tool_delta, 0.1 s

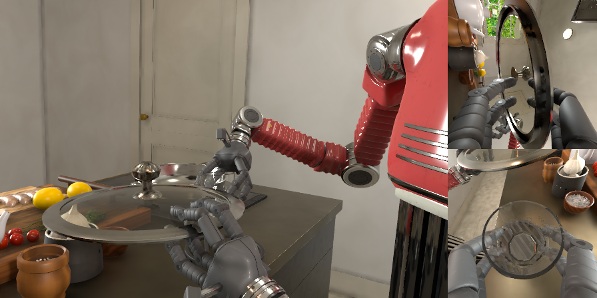R -1 265 925, -28 65 -71, -87 15 47, 64, tips 19 -40 146, 18 41 146, -18 39 146, -18 -37 146. L -49 205 578, -65 -39 66, 27 -92 -28, 18, tips 19 16 146, 18 -18 146, -18 -17 146, -18 17 146. Camera 379, 1 17 99, 100 -4 0

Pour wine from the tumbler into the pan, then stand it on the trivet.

R500481520503496482485t500527494i500459488m500460488r500538488 L500502501497500500485t500475486i500533484m500532484r500466482
